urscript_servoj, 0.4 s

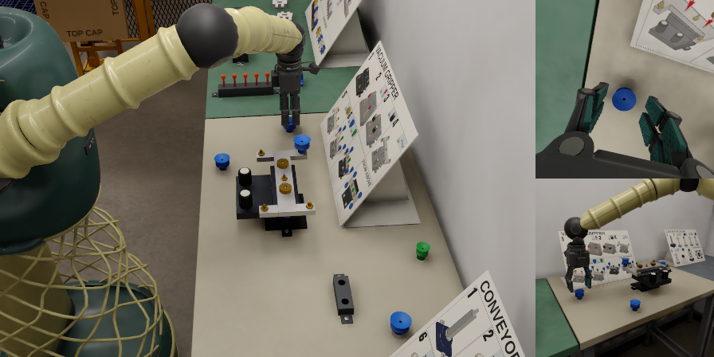R joints 118 -9 58 84 -55 -61 70, 660 304 64, 0 0 -100, 11 -99 0, 62. Torso joints 594. Camera 728 -1095 1017, -7 76 -65, 100 7 -3
servoj([2.0526, -0.1635, 1.0156, 1.4730, -0.9519, -1.0688, 1.2183])
rq_move(113)
set_torso([0.594])

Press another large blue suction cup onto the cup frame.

servoj([2.0482, -0.1655, 1.0097, 1.4735, -0.9552, -1.0593, 1.2200])
